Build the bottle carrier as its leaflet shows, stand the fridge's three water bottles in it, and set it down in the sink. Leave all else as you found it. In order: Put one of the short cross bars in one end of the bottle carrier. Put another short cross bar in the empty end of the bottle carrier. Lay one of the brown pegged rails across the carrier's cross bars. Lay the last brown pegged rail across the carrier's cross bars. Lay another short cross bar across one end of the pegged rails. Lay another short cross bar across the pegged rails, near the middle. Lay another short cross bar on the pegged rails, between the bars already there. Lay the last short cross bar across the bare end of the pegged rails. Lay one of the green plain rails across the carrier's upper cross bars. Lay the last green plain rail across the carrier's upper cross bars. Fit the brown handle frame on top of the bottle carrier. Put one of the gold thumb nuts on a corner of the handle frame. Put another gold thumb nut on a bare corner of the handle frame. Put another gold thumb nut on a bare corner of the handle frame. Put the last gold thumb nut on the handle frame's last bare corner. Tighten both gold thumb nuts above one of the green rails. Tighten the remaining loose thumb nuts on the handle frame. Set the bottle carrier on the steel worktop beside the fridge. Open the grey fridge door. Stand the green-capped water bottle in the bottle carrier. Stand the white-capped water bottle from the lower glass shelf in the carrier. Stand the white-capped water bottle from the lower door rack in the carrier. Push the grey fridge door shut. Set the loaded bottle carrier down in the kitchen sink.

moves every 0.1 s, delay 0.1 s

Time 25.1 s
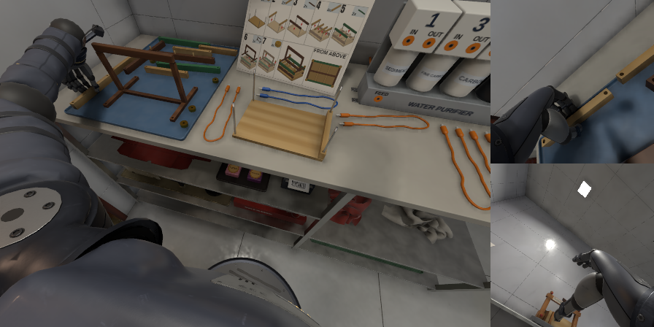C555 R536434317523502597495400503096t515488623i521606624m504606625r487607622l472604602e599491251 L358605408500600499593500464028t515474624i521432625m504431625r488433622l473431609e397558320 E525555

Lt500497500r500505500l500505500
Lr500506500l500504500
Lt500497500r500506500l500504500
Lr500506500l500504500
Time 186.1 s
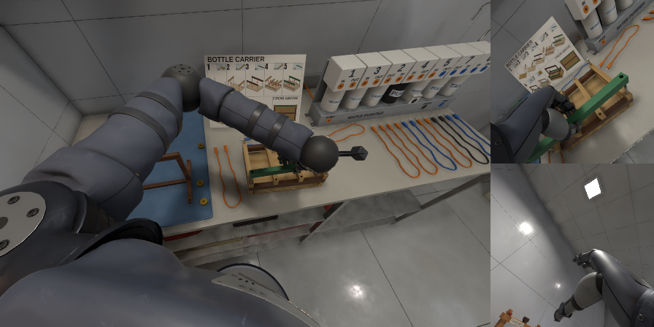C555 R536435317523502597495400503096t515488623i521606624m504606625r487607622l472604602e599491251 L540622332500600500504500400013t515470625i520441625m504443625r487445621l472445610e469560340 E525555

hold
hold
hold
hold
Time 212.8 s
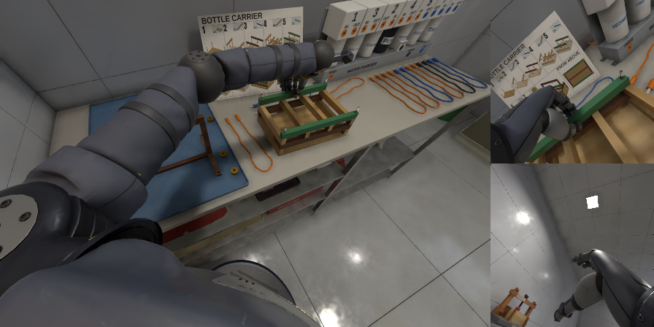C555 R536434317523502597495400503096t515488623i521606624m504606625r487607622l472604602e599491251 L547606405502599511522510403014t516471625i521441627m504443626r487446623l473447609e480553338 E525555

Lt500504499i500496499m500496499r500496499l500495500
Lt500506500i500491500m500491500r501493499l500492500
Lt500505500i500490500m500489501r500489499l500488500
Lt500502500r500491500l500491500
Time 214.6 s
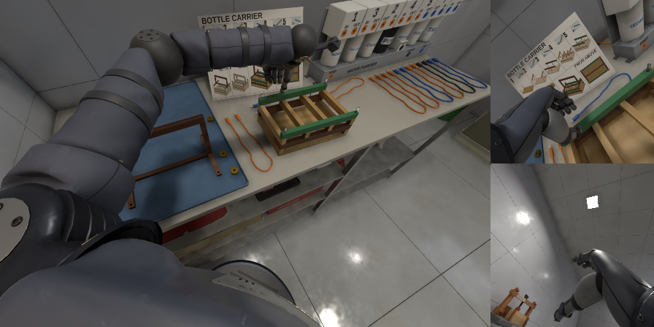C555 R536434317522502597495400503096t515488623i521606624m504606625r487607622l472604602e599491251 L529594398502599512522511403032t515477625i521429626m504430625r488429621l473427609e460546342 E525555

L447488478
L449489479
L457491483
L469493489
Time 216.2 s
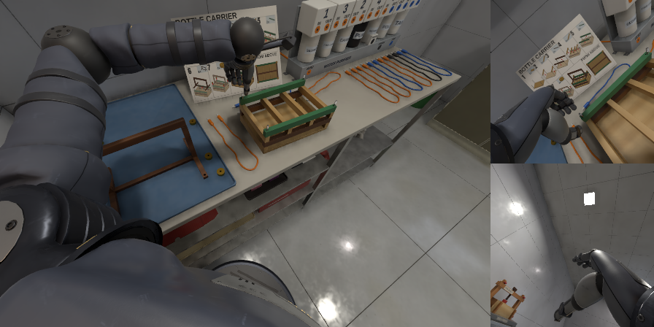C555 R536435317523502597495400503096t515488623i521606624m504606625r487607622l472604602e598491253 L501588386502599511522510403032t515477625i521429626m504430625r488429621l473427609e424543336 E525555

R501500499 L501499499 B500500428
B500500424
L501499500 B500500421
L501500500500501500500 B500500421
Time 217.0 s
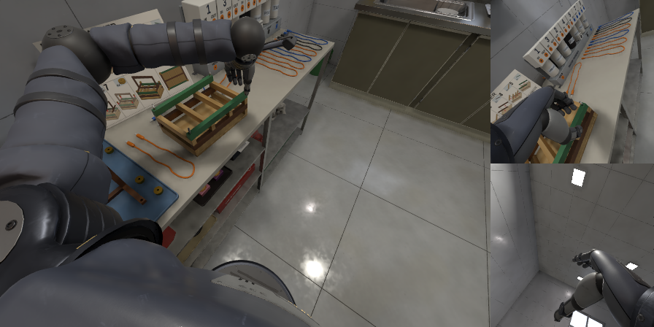C555 R536434317522502597495400503096t515488623i521606624m504606625r487607622l472604602e598491253 L502588386502599511521510403032t515477625i521429626m504430625r488429621l473427609e424543336 E525555

R499500500 L499500500 B500500451
L498500500 B500500462
B500500474
L498500500 B500500487
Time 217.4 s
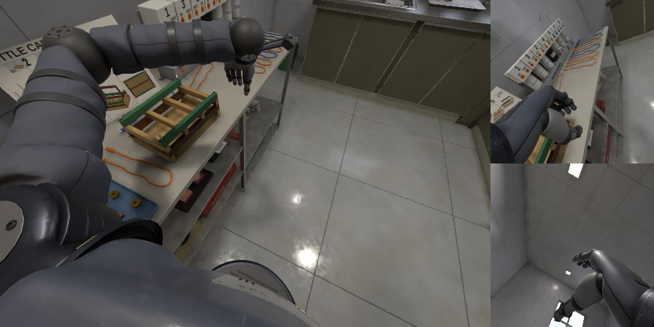C555 R536434317522502597495400503096t515488623i521606624m504606625r487607622l472604602e599491252 L501588386502599511521510403032t515477625i521429626m504430625r488429621l473427609e426543337 E525555

R498500501 L497500500500499500500 B504500496
L498500500 B513500501
B526500501
B539500500
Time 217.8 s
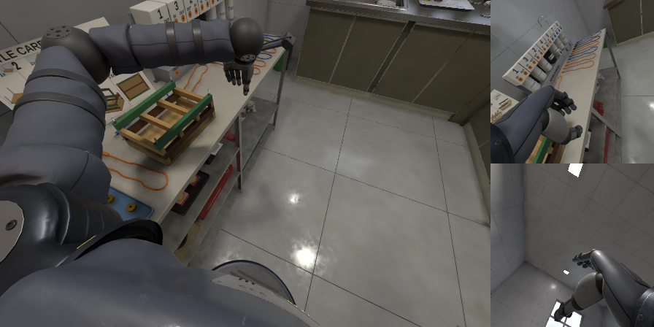C555 R536434317523502597495400503096t515488623i521606624m504606625r487607622l472604602e599491251 L501588387502599511522511403032t515477625i521429626m504430625r488429621l473427609e427543337 E525555

B550500499
B558500499
B563500499
B565500500
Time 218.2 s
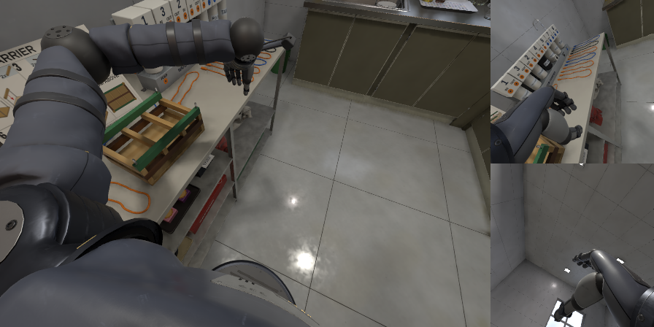C555 R536435317523502597495400503096t515488623i521606624m504606625r487607622l472604602e597491248 L501588386501599511522510403032t515477625i521429626m504430625r488429621l473427609e425543334 E525555

B564500500
B560500499
B552500499
B543500499
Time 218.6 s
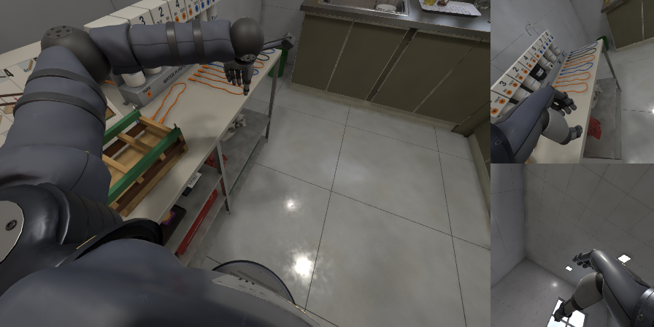C555 R536435317523502597495400503096t515488623i521606624m504606625r487607622l472604602e597491248 L501589386501599510522510403032t515477625i521429626m504430625r488429621l473427609e425543334 E525555

B532500500
B519500500
B506500501
B500500505
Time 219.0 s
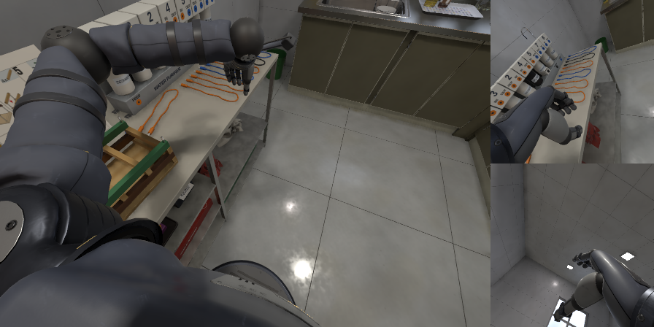C556 R536435318522502597496400503096t515488623i521606624m504606625r487607622l472604602e598491250 L501589386501599510522510403032t515477625i521429626m504430625r488429621l473427609e426543336 E525555

B499500513
B500500522
R499501504 L499501502 B500500530
B500500537
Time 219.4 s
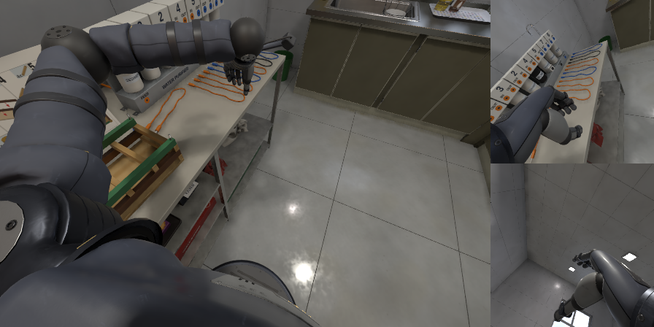C555 R536434317522502597495400503096t515488623i521606624m504606625r487607622l472604602e599491250 L501588386501599511522510403032t515477625i521429626m504430625r488429621l473427609e428543338 E525555

B500500544
B500500551
L499499499 B500500557
B500500563
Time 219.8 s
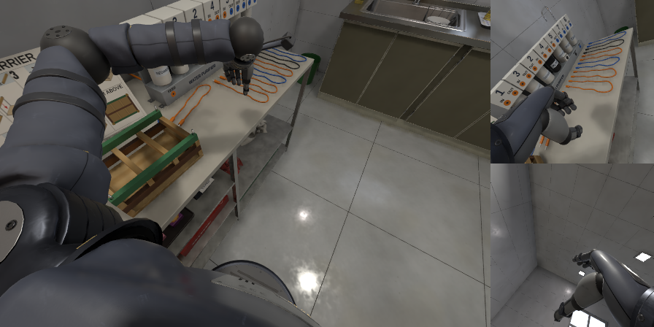C555 R536434317523502597495400503096t515488623i521606624m504606625r487607622l472604602e599491249 L501588386501599511522510403032t515477625i521429626m504430625r488429621l473427609e429543339 E525555

L499501500 B500500568
B500500573
B500500576
R499500499 L499499500 B500500579
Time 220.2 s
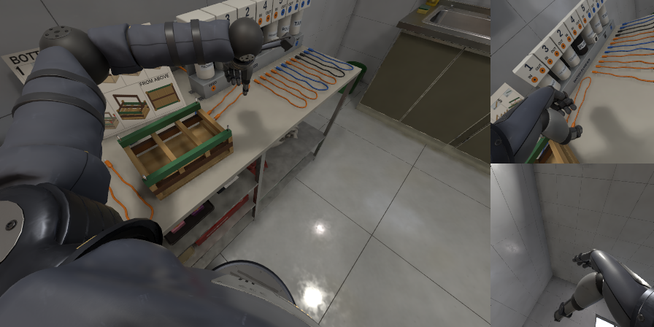C555 R536435317523502597495400503096t515488623i521606624m504606625r487607622l472604602e599491248 L500588386501599511522510403032t515477625i521429626m504430625r488429621l473427609e430543339 E525555

B500500582
B500500585
B500500586
B500500586
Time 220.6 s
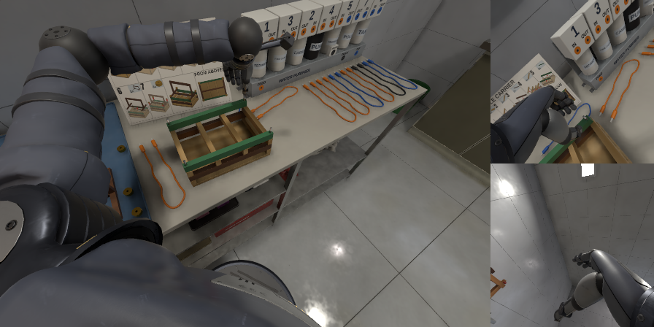C555 R536435317523502597495400503096t515488623i521606624m504606625r487607622l472604602e599491248 L500588386501599511522510403032t515477625i521429626m504430625r488429621l473427609e430543339 E525555

B500500585
L500500499 B500500584
B500500582
B500500580
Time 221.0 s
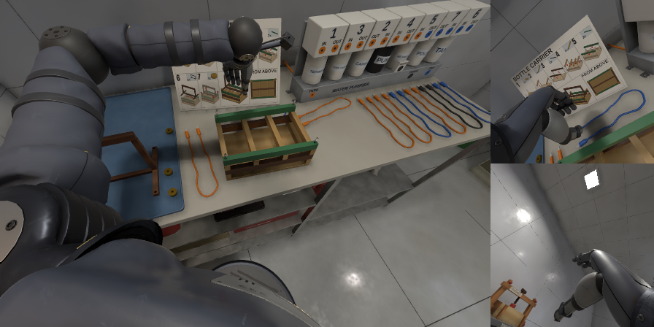C555 R536435317523502597495400503096t515488623i521606624m504606625r487607622l472604602e599491248 L500588386501599511522510403032t515477625i521429626m504430625r488429621l473427609e430543339 E525555

B500500577
B500500573
B500500567
B500500562
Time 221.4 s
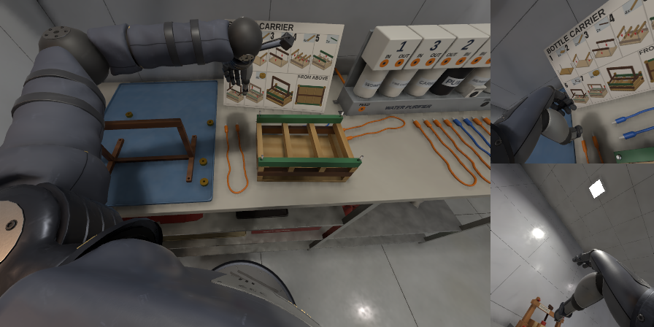C555 R536435317523502597495400503096t515488623i521606624m504606625r487607622l472604602e599491248 L500588386502599511522510403032t515477625i521429626m504430625r488429621l473427609e429543339 E525555

B500500556
L502499500 B500500550
B500500543
B500500536
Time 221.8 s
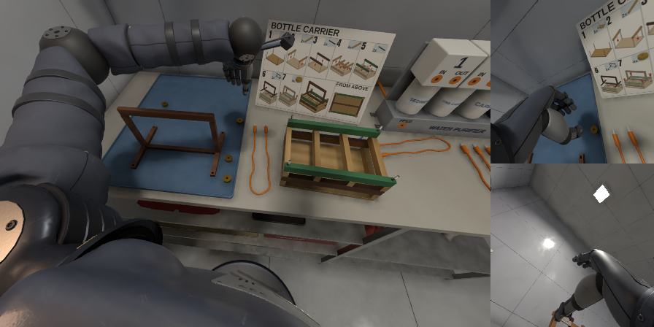C555 R536435317523502597495400503096t515488623i521606624m504606625r487607622l472604602e599491249 L500588386502599511522510403032t515477625i521429626m504430625r488429621l473427609e428543338 E525555

L501500499 B500500529
R501500499 B500500521
B500500513
R502500499 L501500500
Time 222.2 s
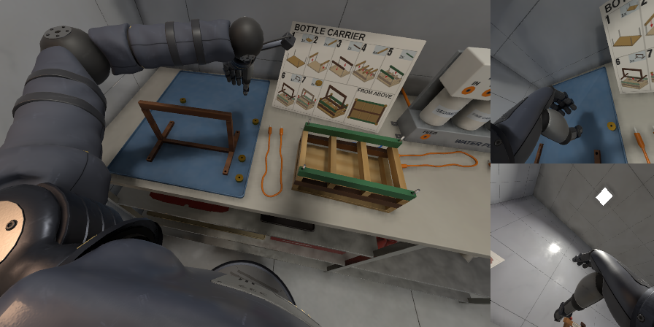C555 R536435317523502597495400503096t515488623i521606624m504606625r487607622l472604602e599491251 L501588386502599511522510403032t515477625i521429626m504430625r488429621l473427609e427543337 E525555

hold
hold
hold
hold
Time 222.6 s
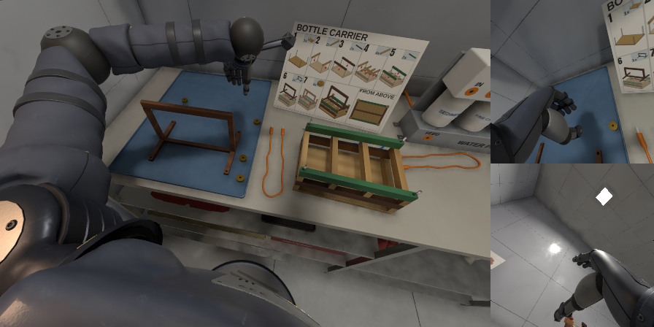C555 R536435317523502597495400503096t515488623i521606624m504606625r487607622l472604602e599491251 L501588386501599511522510403032t515477625i521429626m504430625r488429621l473427609e426543337 E525555

L494496497500502500500t500504500i500497500m500496500r500497500l500496500
L488492492499504500500i500496500r500496500
L477485485498508501500
L467481479498512501500
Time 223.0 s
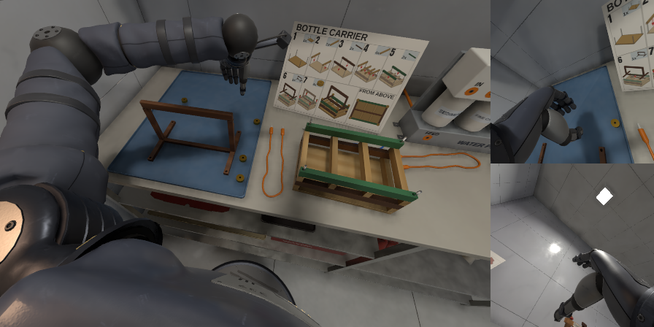C555 R536435317522502597495400503096t515488623i521606624m504606625r487607622l472604602e599491251 L497586384502600510518509402039t515480625i521426626m504426625r488426621l473424609e423543336 E525555

L459480475497514501500
L454483473497515501500
L453488472497516501500
L453495471496517501500
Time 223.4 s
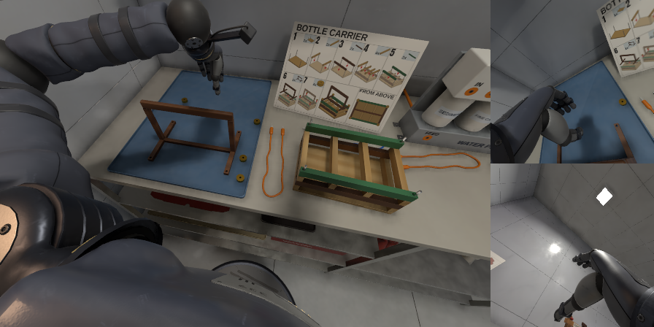C555 R536435317522502597495400503096t515488623i521606624m504606625r487607622l472604602e599491251 L480578373502600506497506400040t515480625i521425626m504426625r488425621l473423609e404543325 E525555

L455501472496516502500
L459504475497514502500
L470505481497511501500
L482504488498507500500
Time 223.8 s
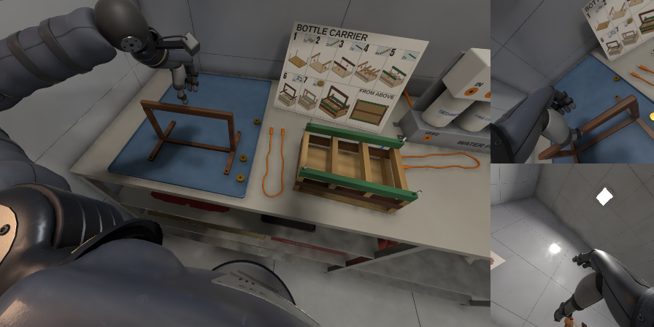C555 R536435317522502597495400503096t515488623i521606624m504606625r487607622l472604602e599491251 L462579362500600501475501403040t515480625i521425626m504426625r488425621l473423609e385547306 E525555

L492502495
L498501499
L500500500500500501500
hold
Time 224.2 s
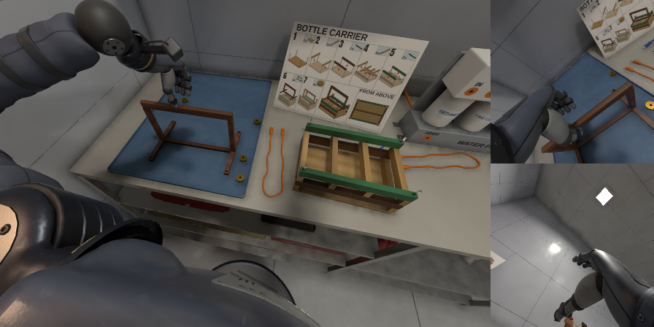C555 R536435317523502597495400503096t515488623i521606624m504606625r487607622l472604602e599491251 L458580359501600500471500404040t515480625i521425626m504426625r488425621l473423609e381549299 E525555

L500500500
hold
hold
L503506500
L505512499499500500500
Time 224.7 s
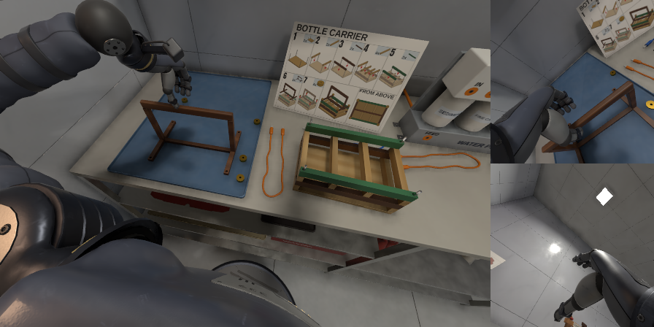C555 R536435317523502597495400503096t515488623i521606624m504606625r487607622l472604602e599491251 L458580359500600500471500404040t515480625i521425626m504426625r488425621l473423609e381549299 E525555

L504517499
L501518500
L500518500
L500515499
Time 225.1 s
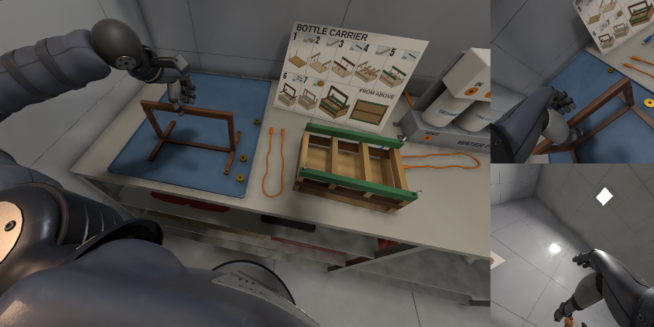C555 R536435317523502597495400503096t515488623i521606624m504606625r487607622l472604602e599491251 L460587359500600499471499404040t515480625i521425626m504426625r488425621l473423609e381549299 E525555

L500508499
L500502500
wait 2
Lt500493500i500506500m500505500r500505500l500504500
hold
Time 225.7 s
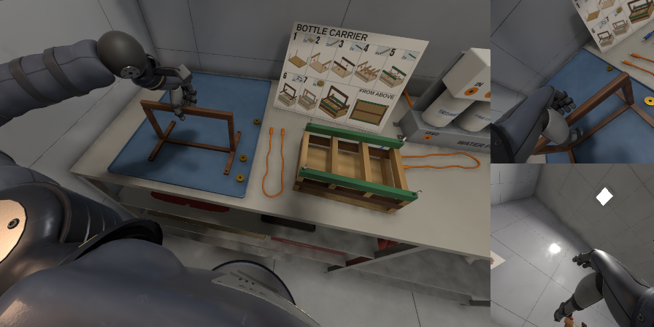C555 R536435317523502597495400503096t515488623i521606624m504606625r487607622l472604602e599491251 L460590359500600499471499404040t515480625i521425626m504426625r488425621l473423609e381550299 E525555

Lt500494500i500506500m500505500r500505500l500504500
Lt500495500i500506500m500505500r500505500l500504500
Lt500495500i500506500m500505500r500505500l500504500
Lt500495500i500506500m500505500r500505500l500505500
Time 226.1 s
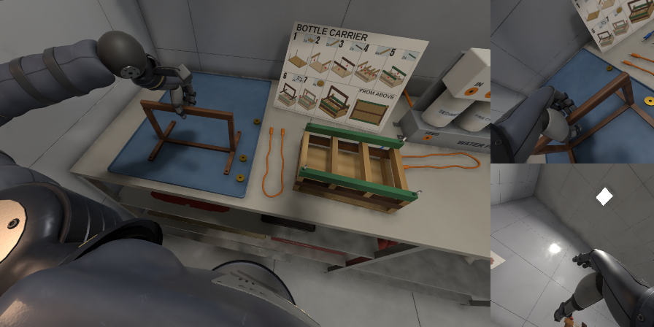C555 R536435317523502597495400503096t515488623i521606624m504606625r487607622l472604602e599491251 L460590359500600499471499404025t515473625i521433626m504432625r488431621l473429609e381550299 E525555

Lt500495500i500506500m500505500r500505500l500505500
Lt500495500i500506500m500505500r500505500l500505500
Lt500495500i500507500m500505500r500505500l500505500
Lt500500499i500502499m500505500r500505500l500506500
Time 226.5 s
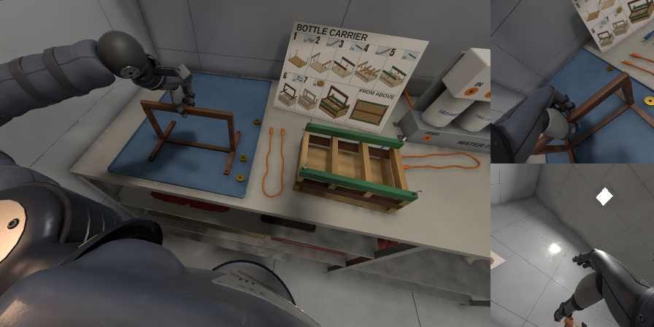C555 R536435317523502597495400503096t515488623i521606624m504606625r487607622l472604602e599491251 L460590359500600499471499404013t515468625i521440626m504439625r488438622l473435609e381550299 E525555

Lm500505500r500505500l500505500
Lt500497499i500503499m500501500r500506500l500506500
Lt501491498i500506499m500500499r500506500l500507500
Lt501488498i500507499r500503500
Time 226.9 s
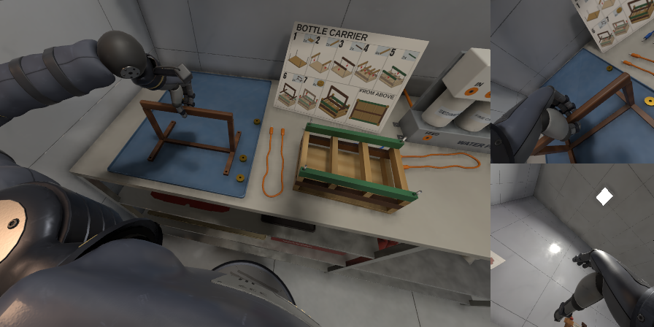C555 R536435317523502597495400503096t515488623i521606624m504606625r487607622l472604602e599491251 L460590359500600499471499404012t515469625i521441626m504443626r487444622l473442610e381550299 E525555

Lm500501499
Lr501503499
hold
hold
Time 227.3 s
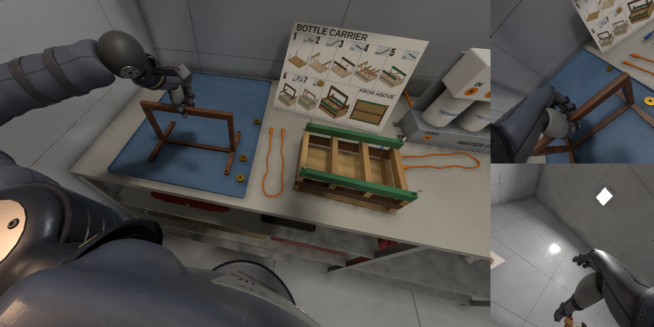C555 R536435317523502597495400503096t515488623i521606624m504606625r487607622l472604602e599491251 L460590359500600499471499404010t515468625i522442626m504443625r487445623l473447610e381550299 E525555

L501492500
L504482499
L518469496
L533462492e520487530
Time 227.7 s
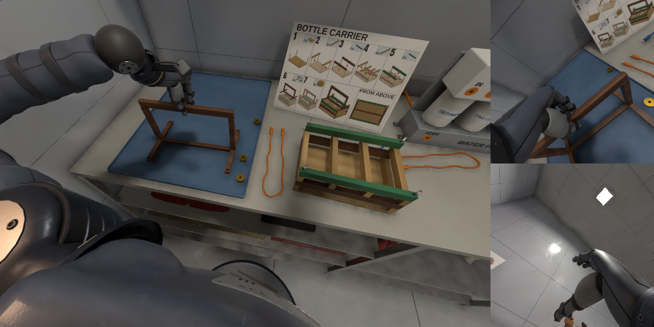C555 R536435317523502597495400503096t515488623i521606624m504606625r487607622l472604602e599491251 L460587359500600499471499404010t516467625i522442627m504443625r488446623l473447610e381549300 E525555

L545461489e529479539
L550463488500501500500
L552465487
L552466487500501500500
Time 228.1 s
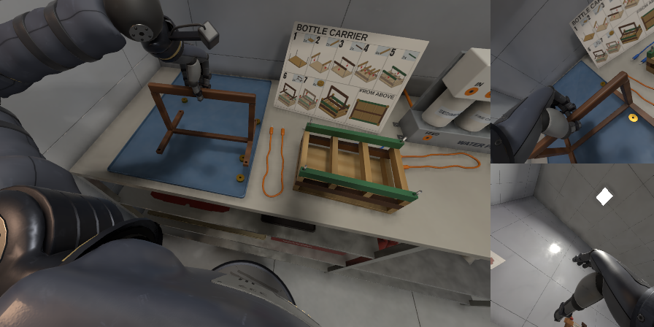C555 R536435317523502597495400503096t515488623i521606624m504606625r487607622l472604602e599491251 L477571355500600500470500404010t516467625i522442627m504443625r488446623l473447610e392542315 E525555

L552466487
L553467487500501500500t499490497r500503498e551469526
L555470486e554469521
L556475485500501500500e556472516
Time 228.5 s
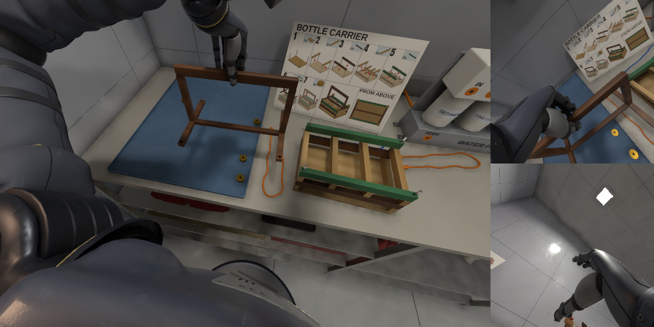C555 R536435317523502597495400503096t515488623i521606624m504606625r487607622l472604602e599491251 L499557350500600499469499405010t516467625i522442627m504443625r488446622l473447610e413530329 E525555

L558480485500502499500e557476512
L559484485e558479508
L560489485500501500500e560482504
L560494485500501500500e560486499
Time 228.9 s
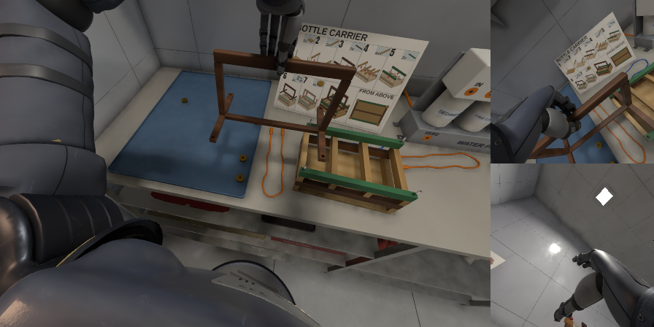C555 R536435317523502597495400503096t515488623i521606624m504606625r487607622l472604602e599491251 L524549344500600499468499405010t515468625i522442627m504443625r487446622l473447610e438519334 E525555

L561499485e559490496
L561502485501501499500e558494493
L560505484501502499500e558497489
L560506484e557499485
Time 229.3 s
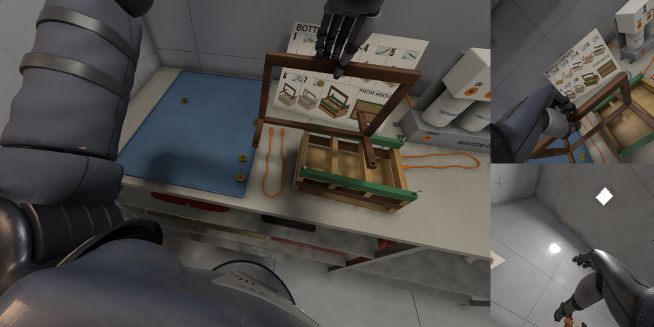C555 R536435317523502597495400503096t515488623i521606624m504606625r487607622l472604602e599491251 L550548337500600499466499406010t515468625i522442627m504443625r487446622l473447610e464514333 E525555

L557508485500501500500e554502483
L552510487e547505482
L534514492500501499500e530507489
L514515497
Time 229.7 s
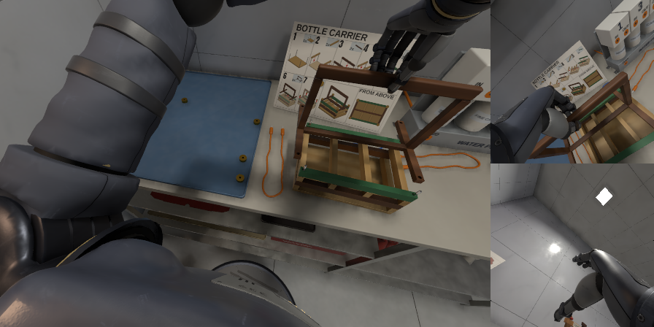C555 R536435317523502597495400503096t515488623i521606624m504606625r487607622l472604602e599491251 L574551331499600499465499406010t515468625i522442627m504443625r487446622l473447610e487515326 E525555

L501510501
hold
hold
hold
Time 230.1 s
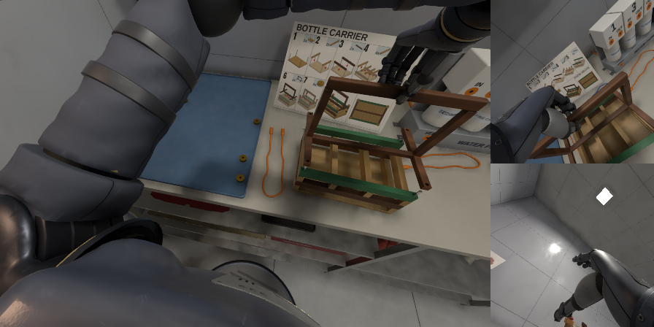C555 R536435317523502597495400503096t515488623i521606624m504606625r487607622l472604602e599491251 L578556330500600499464499407010t515468625i522442627m504443625r487446622l473447610e490517325 E525555

hold
hold
Lt498490497r500502499
hold
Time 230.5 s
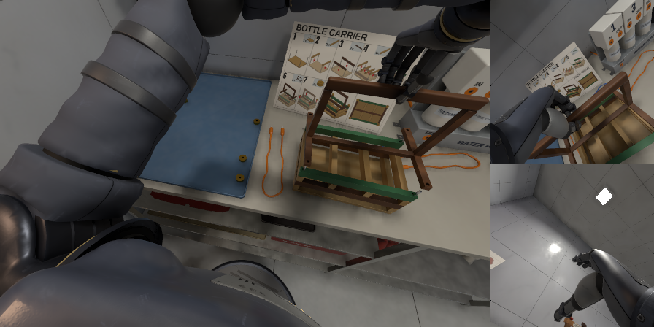C555 R536435317523502597495400503096t515488623i521606624m504606625r487607622l472604602e599491251 L578556331500600499464499407010t515468625i522442627m504443625r487446622l473447610e490517325 E525555

hold
hold
hold
hold
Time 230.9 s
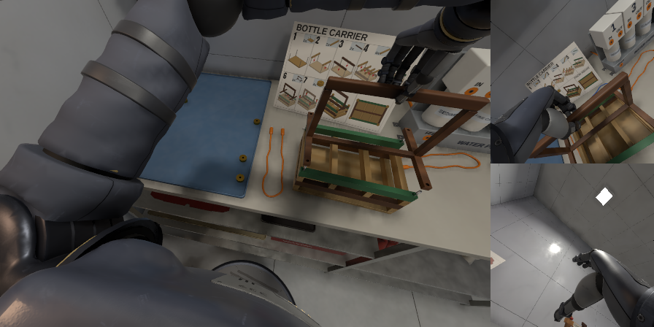C555 R536435317523502597495400503096t515488623i521606624m504606625r487607622l472604602e599491251 L578556331500600499464499407010t515468625i522442627m504443625r487446622l473447610e490517325 E525555

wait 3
L501502499501501500500
L502504498501502500500
L502505498500502499500
L502505499500502499500
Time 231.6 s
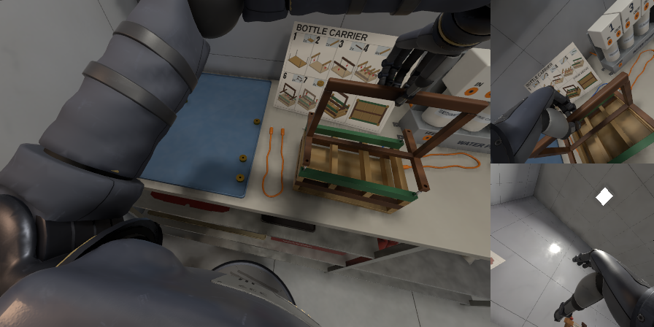C555 R536435317523502597495400503096t515488623i521606624m504606625r487607622l472604602e599491251 L578557330500600500463500407010t515468625i522442627m504443625r487446622l473447610e490517325 E525555

L501505500
L500504500
L500504500
L500505500
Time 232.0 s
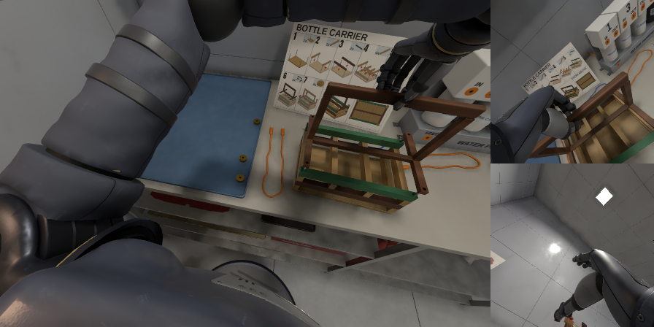C555 R536435317523502597495400503096t515488623i521606624m504606625r487607622l472604602e599491251 L579559330501600500461501408010t515468625i522442627m504443625r487446622l473447610e490519326 E525555

hold
hold
hold
L499503499
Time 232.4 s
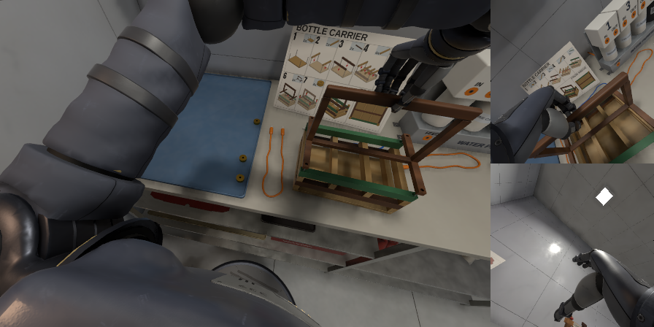C555 R536435317523502597495400503096t515488623i521606624m504606625r487607622l472604602e599491251 L579560330501600500461501408010t515468625i522442627m504443625r487446622l473447610e490520326 E525555

L499506499
L500508500
L500507500
L500504499
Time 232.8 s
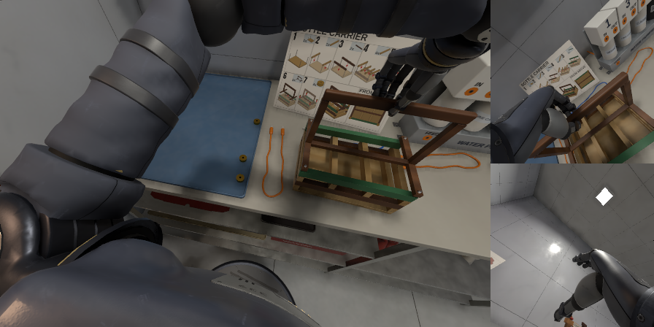C555 R536435317523502597495400503096t515488623i521606624m504606625r487607622l472604602e599491251 L579563330501600500461500408010t515468625i522442627m504443625r487446622l473447610e490521327 E525555

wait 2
L500500500t499495499i499504499r500501499
Lt500501500i500501500m500501500r500501500
Lt500501500i500498500m500498500r500498500l500498500
Lt500502500i500497500m500497500r500497500l500497500
Lt500503500i500496500m500495500r500496500l500495500
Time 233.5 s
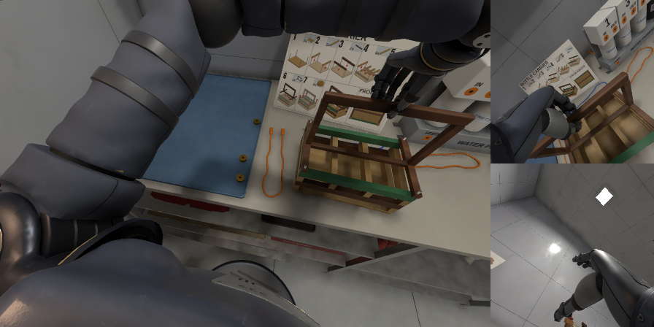C555 R536435317523502597495400503096t515488623i521606624m504606625r487607622l472604602e599491251 L579564330501600500461501408013t515470625i521441627m504442625r487445622l473446610e490521327 E525555

Lt500506499i500491499m500492500r500489500l499489500
Lt500512499i500485499m500486500r500484500l499482500
Lt500509499i500488499l500488500
Lr501491500l501490500
